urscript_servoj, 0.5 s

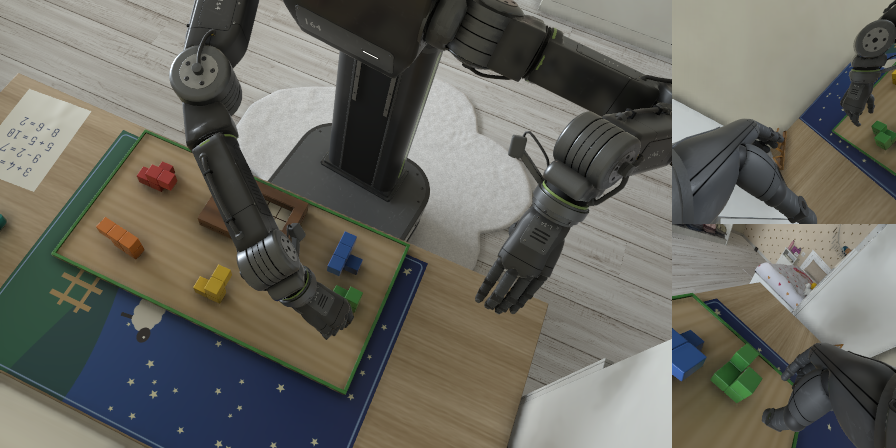R joints 77 -14 -90 44 105 -56 -49, 519 220 79, 0 0 -100, -14 99 0, 26, tips 13 12 105, 12 66 105, 5 37 63, -9 34 56, -18 33 50. L joints -59 80 88 127 86 -83 27, 405 405 311, 0 0 -100, -100 0 0, 81, tips 13 10 103, 18 -89 104, 3 -90 105, -11 -90 102, -24 -88 86. Torso joints 652. Base. Camera 787 324 1006, -41 -18 -90, -52 85 7
servoj([1.3356, -0.2366, -1.5653, 0.7766, 1.8328, -0.9691, -0.8634]) # right
rq_move(173) # right
set_thumb([0.013, 0.012, 0.105]) # right
set_index([0.012, 0.066, 0.105]) # right
set_middle([0.005, 0.037, 0.063]) # right
set_ring([-0.009, 0.034, 0.056]) # right
set_little([-0.018, 0.033, 0.050]) # right
servoj([-1.0266, 1.3935, 1.5389, 2.2155, 1.4955, -1.4417, 0.4695]) # left
rq_move(0) # left
set_thumb([0.013, 0.010, 0.103]) # left
set_index([0.018, -0.089, 0.104]) # left
set_middle([0.003, -0.090, 0.105]) # left
set_ring([-0.011, -0.090, 0.102]) # left
set_little([-0.024, -0.088, 0.086]) # left
set_torso([0.652])
set_base([0.000, 0.000, 0.0000])

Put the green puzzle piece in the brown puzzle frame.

servoj([1.3571, -0.1941, -1.5903, 0.9164, 1.7919, -0.9255, -0.7355]) # right
set_thumb([0.013, 0.013, 0.105]) # right
set_index([0.013, 0.066, 0.105]) # right
set_middle([0.005, 0.037, 0.062]) # right
set_base([0.000, 0.000, 0.0001])
